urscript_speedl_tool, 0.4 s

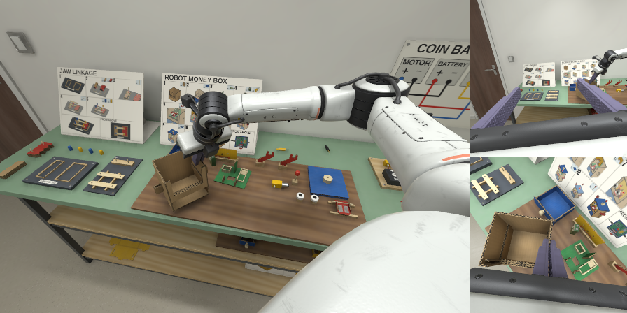R -115 422 486, -28 86 42, 83 0 55, 3. L -458 181 -59, 0 7 100, 100 -4 0, 128. Base. Head -39 40. Camera 559, 0 64 77, 100 0 0

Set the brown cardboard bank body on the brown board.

speedl(in_tool([-0.016, 0.020, -0.002, 0.34, 0.00, -0.60]), a=5) # right
rq_move(255) # right
speedl(in_tool([0.000, 0.000, 0.000, 0.00, 0.00, 0.00]), a=5) # left
rq_move(0) # left
set_base([0.000, 0.000, 0.000])
set_head([0.00, 0.00])
